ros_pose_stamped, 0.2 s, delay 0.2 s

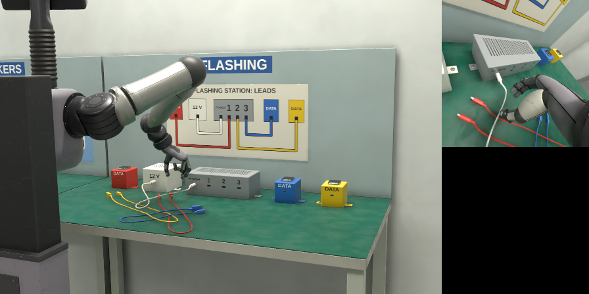R 487 -156 94, 15 22 -96, 45 -88 -14, 36, tips 13 14 105, 20 63 105, 5 63 105, -8 33 55. Base. Camera -1085 -951 452, 92 37 -15, 37 -93 -2
pose: {position: {x: 0.4868, y: -0.1557, z: 0.0937}, orientation: {x: -0.965, y: -0.223, z: -0.101, w: 0.093}}
gripper: {position: 0.0364}
thumb: {thumb_x: 0.0127, thumb_y: 0.0142, thumb_z: 0.1047}
index: {index_x: 0.0202, index_y: 0.0635, index_z: 0.1052}
middle: {middle_x: 0.0051, middle_y: 0.0629, middle_z: 0.1054}
ring: {ring_x: -0.0083, ring_y: 0.0333, ring_z: 0.0552}
base: {forward: 0.0000, left: 0.0000, turn_left: 0.000}

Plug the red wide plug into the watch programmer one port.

pose: {position: {x: 0.5035, y: -0.1314, z: 0.0574}, orientation: {x: -0.945, y: -0.311, z: -0.100, w: 0.033}}
gripper: {position: 0.0226}
thumb: {thumb_x: 0.0127, thumb_y: 0.0227, thumb_z: 0.1042}
index: {index_x: 0.0202, index_y: 0.0569, index_z: 0.1052}
middle: {middle_x: 0.0051, middle_y: 0.0565, middle_z: 0.1055}
ring: {ring_x: -0.0083, ring_y: 0.0333, ring_z: 0.0553}
base: {forward: 0.0002, left: 0.0000, turn_left: 0.000}
